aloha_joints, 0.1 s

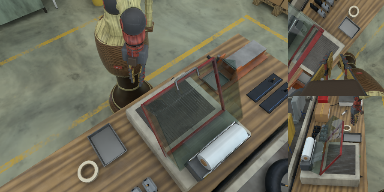R joints -25 3 19 98 -3 55 32, 525 218 426, 10 -1 -100, -9 -100 0, 24. Torso joints 343. Camera 985 345 1084, -50 -11 -86, -15 99 -4
[-0.439, 0.051, 0.334, 1.714, -0.060, 0.954, 0.564, 0.18, 0.343]

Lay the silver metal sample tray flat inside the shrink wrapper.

[-0.392, 0.093, 0.376, 1.724, -0.098, 0.862, 0.385, 0.18, 0.343]
